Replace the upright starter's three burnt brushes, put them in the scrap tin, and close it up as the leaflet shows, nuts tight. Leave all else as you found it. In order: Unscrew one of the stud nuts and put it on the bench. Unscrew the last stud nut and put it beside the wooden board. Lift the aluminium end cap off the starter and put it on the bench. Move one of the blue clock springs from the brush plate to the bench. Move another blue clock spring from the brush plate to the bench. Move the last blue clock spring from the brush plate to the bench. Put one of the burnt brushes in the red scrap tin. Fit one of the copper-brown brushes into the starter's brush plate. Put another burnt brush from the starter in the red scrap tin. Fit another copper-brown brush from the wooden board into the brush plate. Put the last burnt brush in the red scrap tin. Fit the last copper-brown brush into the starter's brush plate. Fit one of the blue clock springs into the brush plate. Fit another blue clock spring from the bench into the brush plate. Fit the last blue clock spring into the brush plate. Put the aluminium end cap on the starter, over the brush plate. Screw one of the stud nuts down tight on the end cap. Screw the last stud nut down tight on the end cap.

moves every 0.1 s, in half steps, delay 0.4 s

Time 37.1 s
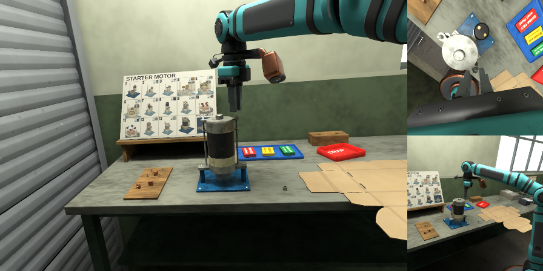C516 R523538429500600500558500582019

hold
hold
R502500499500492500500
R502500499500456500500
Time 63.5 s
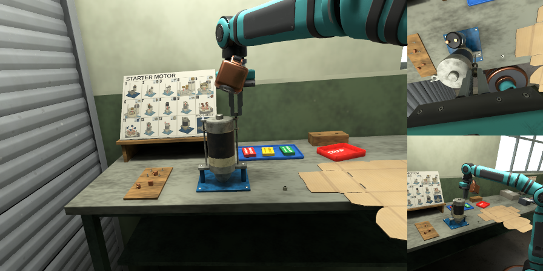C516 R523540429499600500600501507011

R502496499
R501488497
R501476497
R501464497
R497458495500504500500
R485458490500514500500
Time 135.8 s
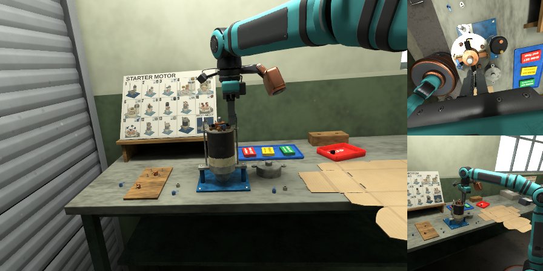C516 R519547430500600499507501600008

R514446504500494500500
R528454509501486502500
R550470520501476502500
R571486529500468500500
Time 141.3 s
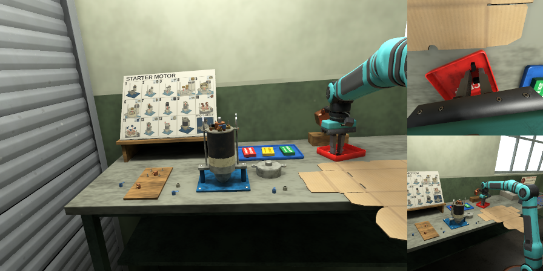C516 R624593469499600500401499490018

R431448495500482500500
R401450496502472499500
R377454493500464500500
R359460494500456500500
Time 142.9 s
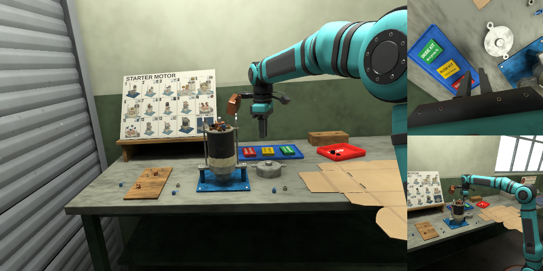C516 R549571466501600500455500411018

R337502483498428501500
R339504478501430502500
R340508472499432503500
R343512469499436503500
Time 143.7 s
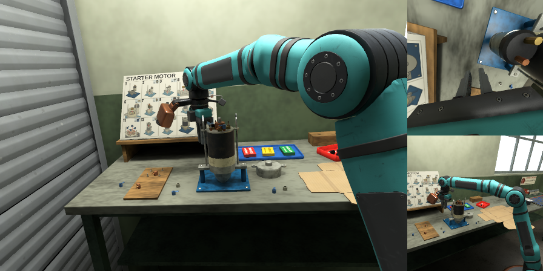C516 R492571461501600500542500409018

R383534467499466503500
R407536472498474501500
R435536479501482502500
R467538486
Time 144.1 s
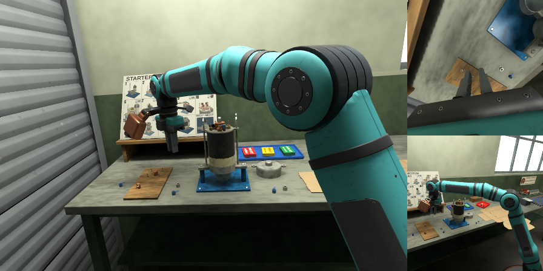C516 R465575454501600500570500428018

R489532492
R498524497
R498514497
hold
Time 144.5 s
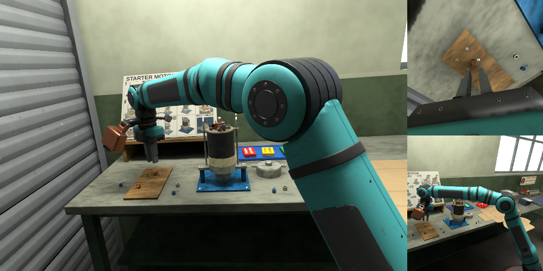C516 R448583449500600500580500441018

hold
hold
hold
hold
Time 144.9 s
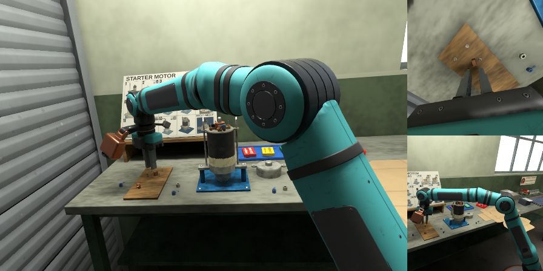C516 R447587449500600500580500441018

hold
R505496502
hold
hold
R503498498
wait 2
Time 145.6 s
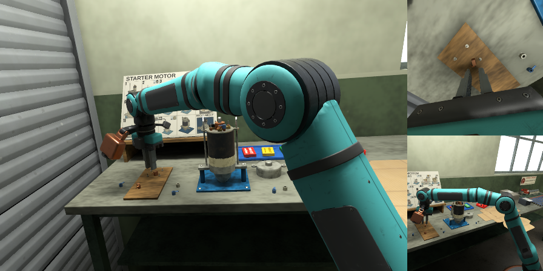C516 R447587449500600500580500441018

R502504499500496500500
R503512498500494500500
R504520500500494500500
R504522500500496500500
R504516500
R502512499
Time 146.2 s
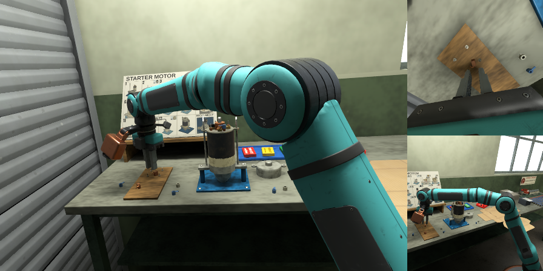C516 R448588449500600500581500441018

hold
hold
hold
R503498498500500500482
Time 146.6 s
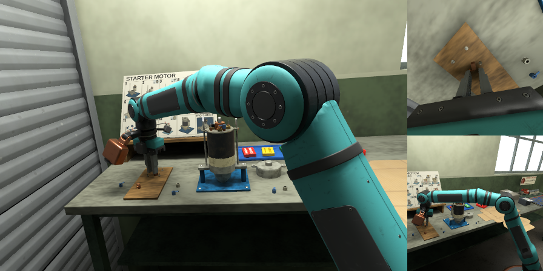C516 R448592449500600500582500443018

hold
hold
hold
hold
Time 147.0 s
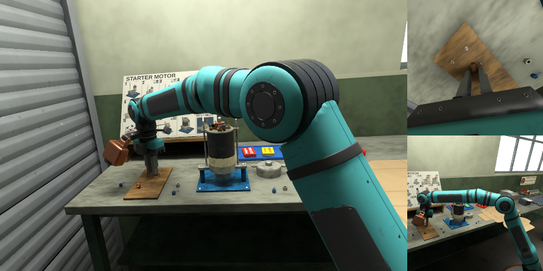C516 R448592449500600500582500443018

hold
R502490499
R502480499
R502464499
R503452498500502500500
R510442497500516500500
R516436496500534500500
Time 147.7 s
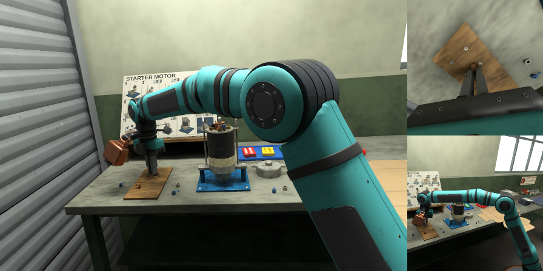C516 R448592449500600500582500443008

R527430492500556500500
R535424489500574500500
R545420486500590500500
R553418484500602500500
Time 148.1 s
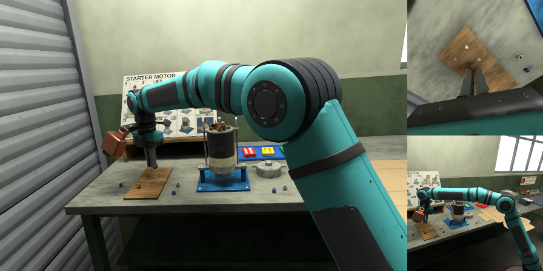C516 R449583449500600500577500437008

R561416482501612502500
R567416481500618500500
R573414480502622499500
R577416478502622499500
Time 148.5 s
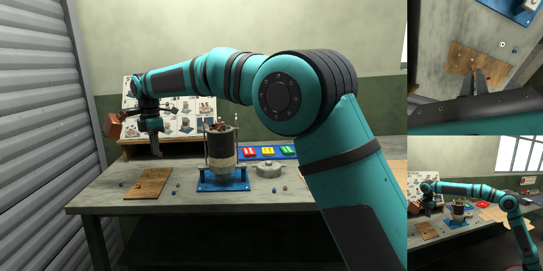C516 R456569447500600500536499407008

R581416478502622499500
R582420475500622500500
R585424476500624500500
R587428475500624500500
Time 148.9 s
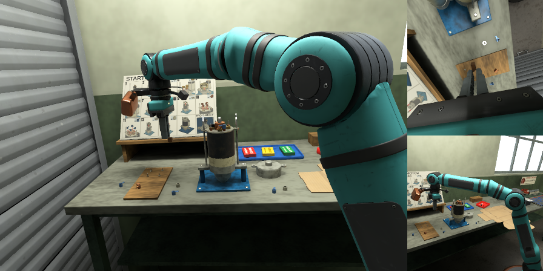C516 R468555444500600500463500407008

R587432475502624499500
R587438475499622498500
R585446476499622498500
R585454476499622498500
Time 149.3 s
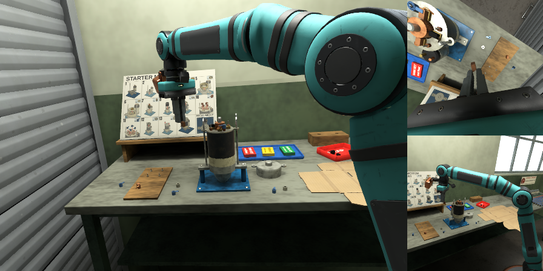C516 R483541440499600500409499458008

R581462478499622498500
R579470477499622498500
R573480480499618498500
R567490481499612498500
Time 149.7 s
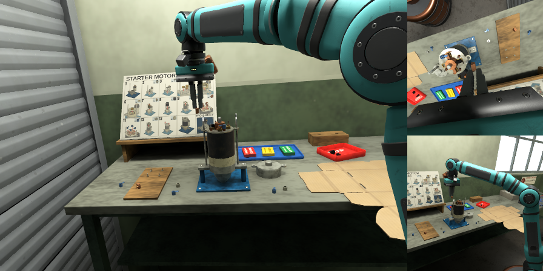C516 R498532436499600500405499532008

R559500483500602500500
R551510485500592500500
R539522488500574500500
R529532491499556498500
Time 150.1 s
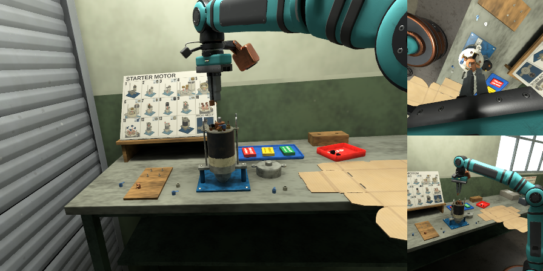C516 R511528432500600500452500588008

R517542493499534498500
R510548497
R504542495
R504530495
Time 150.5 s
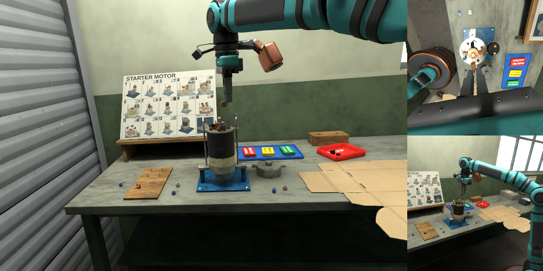C516 R519531430500600500499500600008

R503516496
hold
R502500499
hold
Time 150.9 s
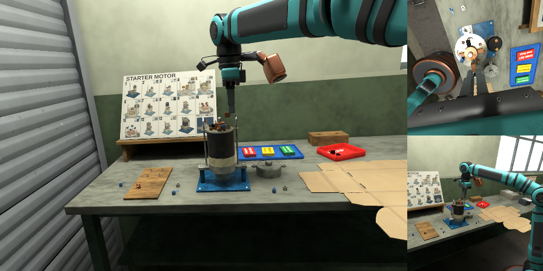C516 R520539430500600499506501600008

hold
R501500497
R501504497500502500500
R501508497
R502510499
R502510499
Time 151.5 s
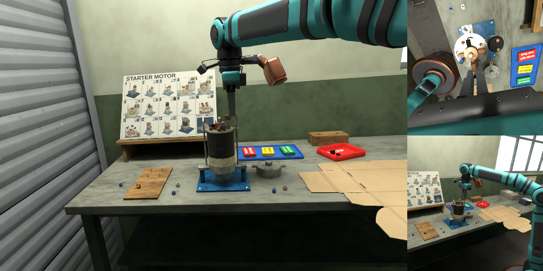C516 R520540430500600500506500600008

R499510498
R499510498
R499510498
R501510497
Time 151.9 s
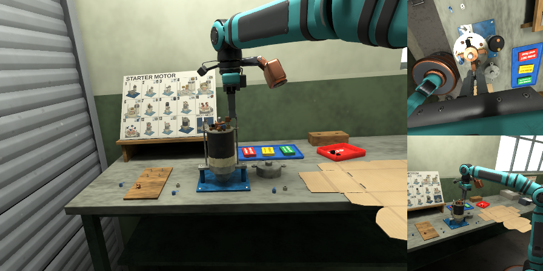C516 R520542430500600499507501600008

R502512499
R502512499
R502510499
R501508497
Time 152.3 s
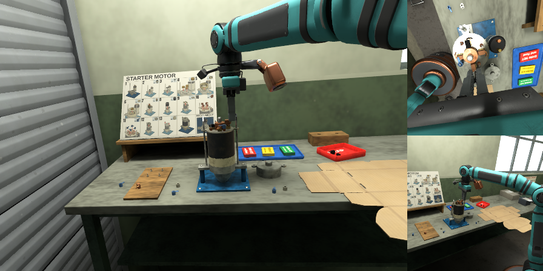C516 R520544430500600500507500600008

hold
hold
R502498499500500500510
R502496499500500500507
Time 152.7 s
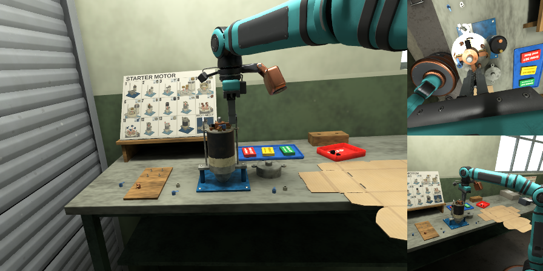C516 R520547430500600499507501600008

hold
R499494498
R499488498
R499480498
R502468499
R501456497
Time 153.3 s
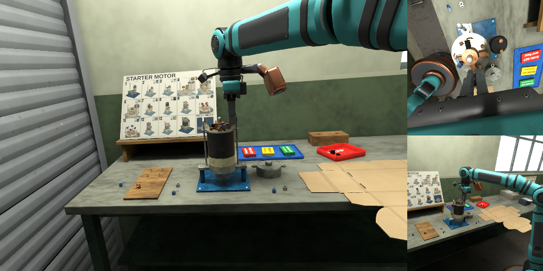C516 R520547430500600500507500600008

R501448497
R501444497500498500500
R499446498500484500500
R496448500500464500500
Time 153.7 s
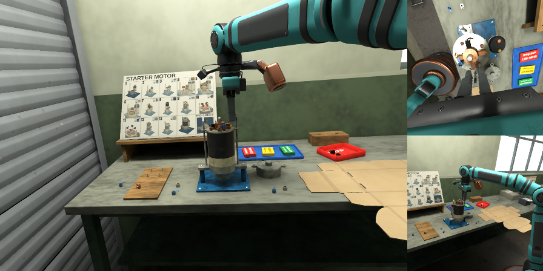C516 R520543430500600500507500600015

R490454499500438500500
R486460499500420500500
R481466499501402502500
R479472500501392502500
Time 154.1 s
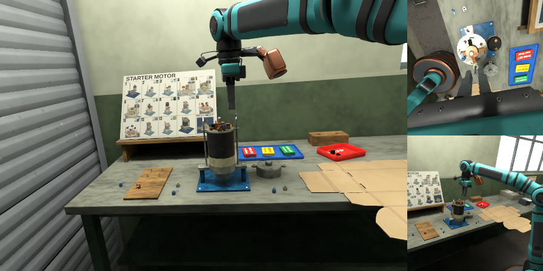C516 R519533430500600500498500600015

R477478499500382500500
R475482500500378500500
R472486499500376500500
R474490498501378502500
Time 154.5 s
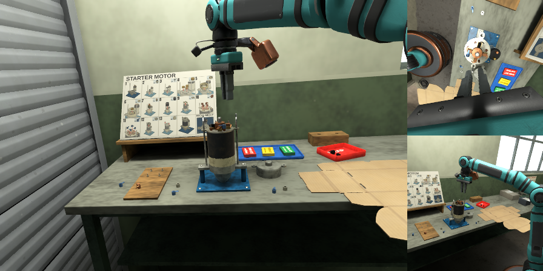C516 R516526430500600500446500584015

R474496498501378502500
R472500499501376502500
R472504499500376500500
R472508499500376500500
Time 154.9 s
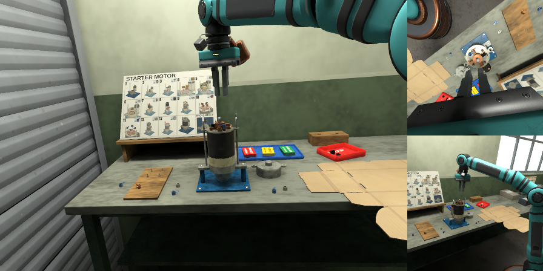C516 R512524430501600499405501533015

R477514499501380502500
R479518500499384503500
R481524499498392501500
R483528498500402500500
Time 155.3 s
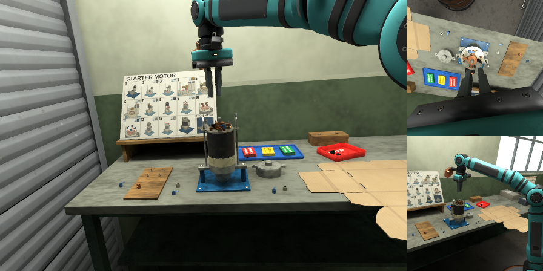C516 R507525430501600500409501458015

R486536499500420500500
R492538498501438502500
R496544500498464501500
R499544498
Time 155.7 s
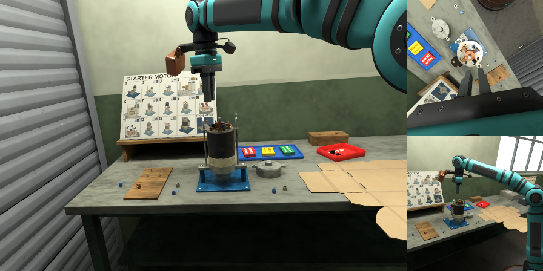C516 R503529431501600500465500406015

R500538500500496500500
R498528501
hold
hold
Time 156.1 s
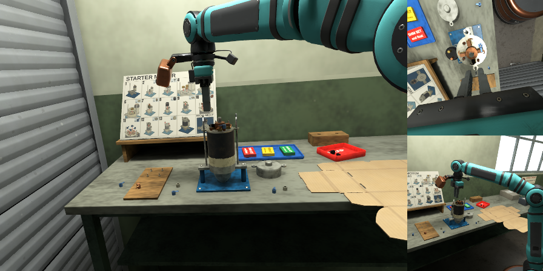C516 R501537431500600499493499400015

hold
R501498497
hold
hold
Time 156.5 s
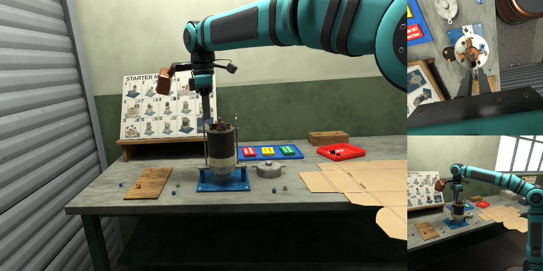C516 R501541431500600500493500400015

hold
hold
R501498497
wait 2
R502506499500502500500
R502514499
R503522501
R502522499500502500500
R502518499
R502512499
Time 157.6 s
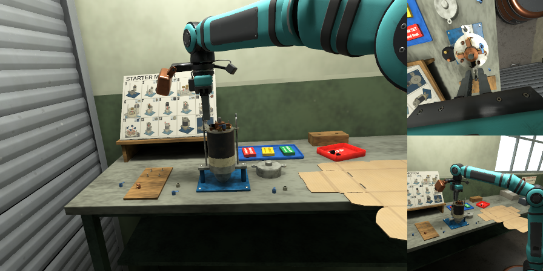C516 R501542431500600500493500400015

R502506499
hold
hold
R501498497500500500485
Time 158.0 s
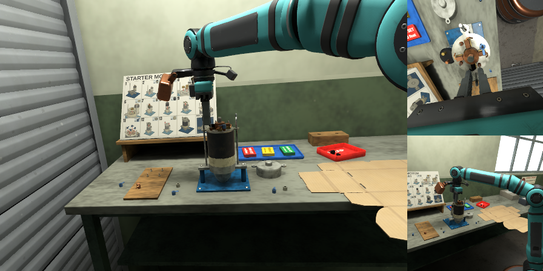C516 R501546431500600500492500400015

hold
hold
hold
hold
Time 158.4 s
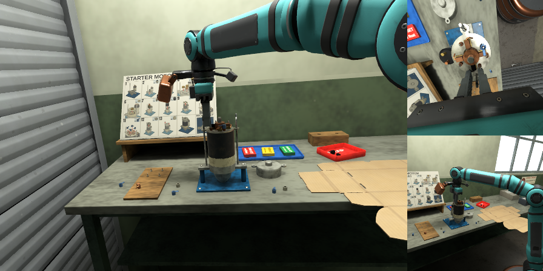C516 R501547431500600500492500400008

hold
R502490499
R502480499
R502466499
R501458497
R501448497
R503444498
R522450506
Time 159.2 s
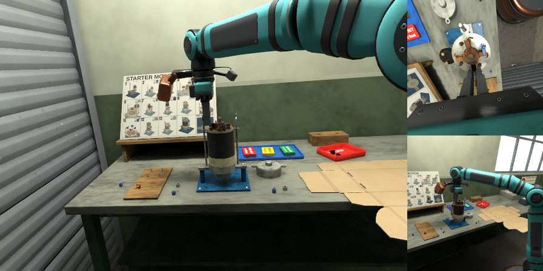C516 R501546431500600500492500400008

R544462512
R574480523
R596496529
R620514534
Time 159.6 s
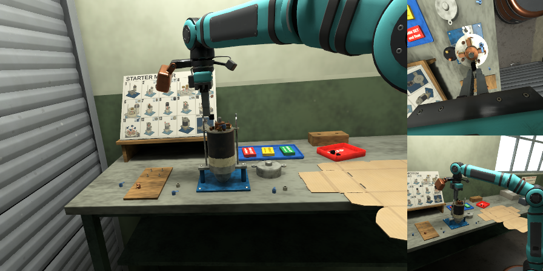C516 R501536431500600500492500400008

R632526539
R642536542
R646540544
R646548544
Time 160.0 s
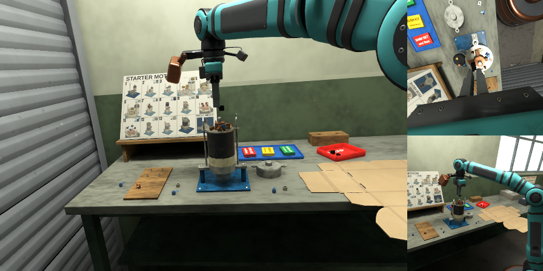C516 R511533435500600500492500400008

R645550543
R645554543
R645556543
R643558544
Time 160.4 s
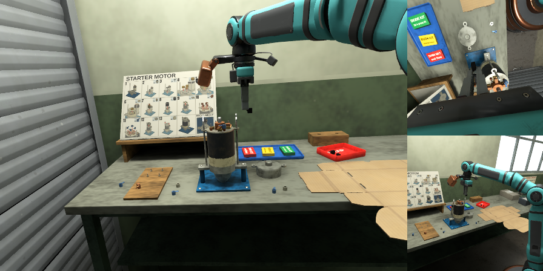C516 R535539442500600500492499400008

R642560542502498499500
R642560542
R642562542
R641564543
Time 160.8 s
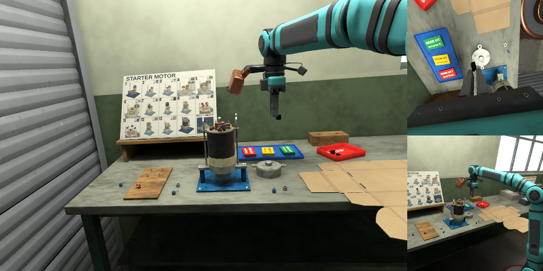C516 R561549450500600499492499400008

R638566542
R637568540
R634566540
R626566537
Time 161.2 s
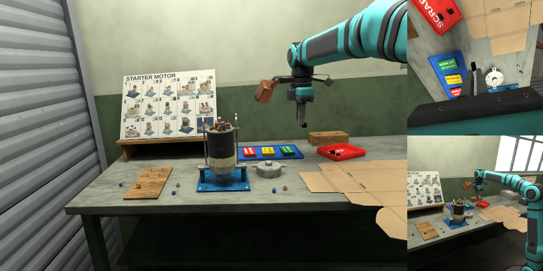C516 R586560458499600500493500400008

R613562533
R593556526
R571546520
R543534511
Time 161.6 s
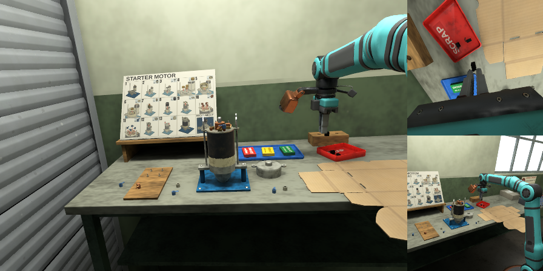C516 R614573467499600500493500400008

R518522504
R502510499
hold
hold
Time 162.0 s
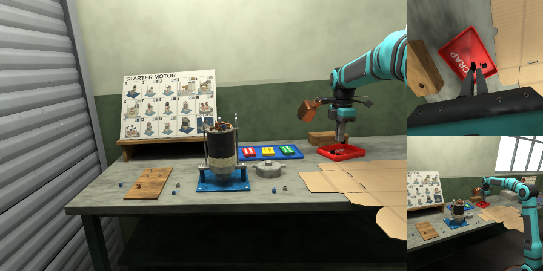C516 R629583472500600500493500400008

R499498498
hold
hold
hold
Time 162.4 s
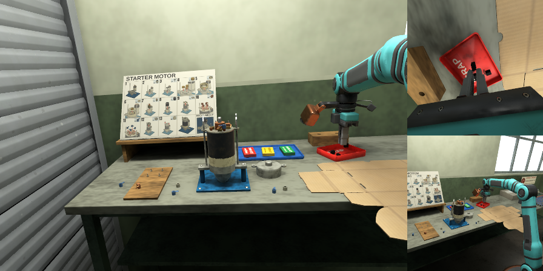C516 R631586473500600500493500400008

hold
R496496497
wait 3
R499504498
R499514498
R499524498
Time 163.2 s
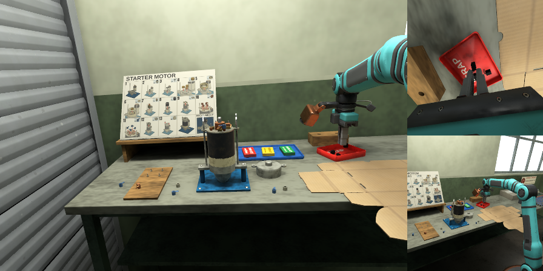C516 R631586473500600500493500400008

R499528498
R499526498
R499520498
R498512497
R498506497
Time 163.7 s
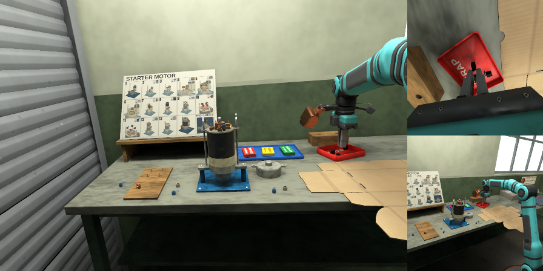C516 R631589473500600500493500400008

hold
hold
R499498498
hold
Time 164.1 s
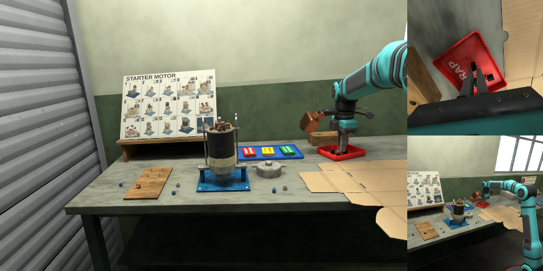C516 R631593473500600500493500400008

hold
R499498498500500500510
hold
R499496498
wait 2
R501494497
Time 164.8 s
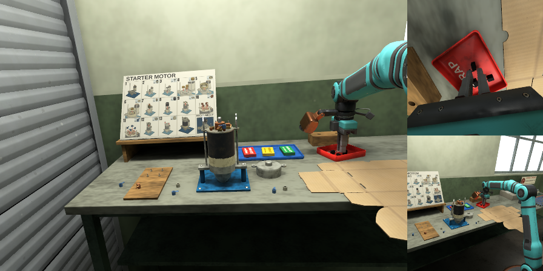C516 R631594473500600500492500400018

R501492497
R499486498
R499474498
R499460498
R488448495
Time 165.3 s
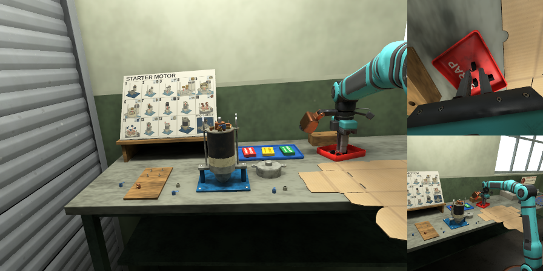C516 R631593473500600500492500400018

R466440492500502500500
R434436489500506500506
R407432485500508500500
R386432484500510500500
